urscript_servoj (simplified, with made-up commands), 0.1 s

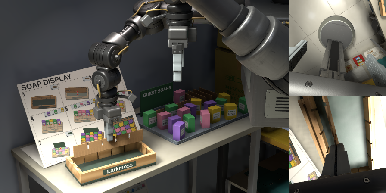R joints 87 21 -111 84 -68 0 118, 558 -189 105, 0 0 -100, -58 81 0, 2. L joints 129 10 -85 131 -70 35 -140, 314 52 427, 0 0 -100, 0 -100 0, 110. Torso joints 872. Base. Camera 259 1253 821, 11 -92 -36, -99 -11 -2
right: servoj([1.5219, 0.3689, -1.9374, 1.4648, -1.1786, -0.0082, 2.0538])
right: rq_move(251)
left: servoj([2.2519, 0.1673, -1.4919, 2.2907, -1.2150, 0.6144, -2.4462])
left: rq_move(0)
set_torso([0.872])
set_base([0.000, 0.000, 0.0000])

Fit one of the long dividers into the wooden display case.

right: servoj([1.5159, 0.3559, -1.9499, 1.4441, -1.1624, -0.0058, 2.0474])
right: rq_move(254)
left: servoj([2.2539, 0.1692, -1.4909, 2.2887, -1.2157, 0.6178, -2.4488])
set_torso([0.871])
set_base([0.000, 0.000, 0.0005])
